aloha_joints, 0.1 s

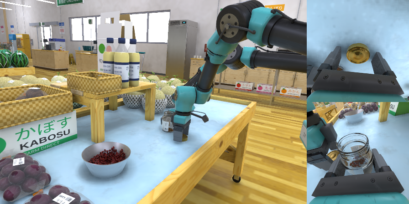R joints 21 73 62 61 75 42, 698 -235 42, 17 97 -19, 98 -18 0, 69. L joints -33 77 83 -30 35 58, 612 -166 18, 0 0 -100, 3 100 0, 82. Camera 367 709 403, 40 -88 -25, -91 -42 4
[-0.568, 1.347, 1.445, -0.527, 0.614, 1.010, 0.88, 0.369, 1.271, 1.086, 1.072, 1.307, 0.736, 0.73]

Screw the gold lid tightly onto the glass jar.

[-0.566, 1.356, 1.439, -0.532, 0.609, 1.013, 0.88, 0.369, 1.271, 1.086, 1.071, 1.305, 0.733, 0.62]
